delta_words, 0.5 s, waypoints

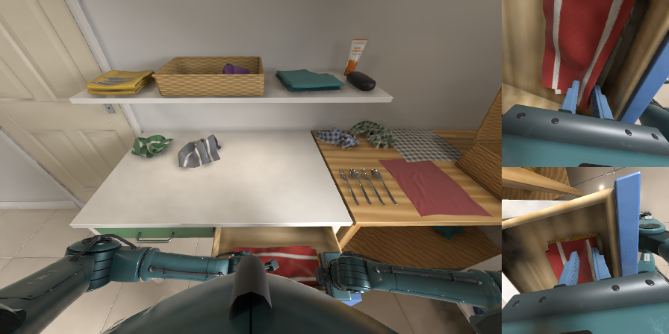R 226 641 177, 0 97 24, 1 24 -97, 24. L -25 643 180, -1 97 24, 2 24 -97, 24. Base. Head 0 43. Camera 1404, 0 68 73, 100 0 0

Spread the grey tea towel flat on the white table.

R up 64 away 9 tipnear 7 L up 64 away 8 tipnear 7 B500500500 E501499
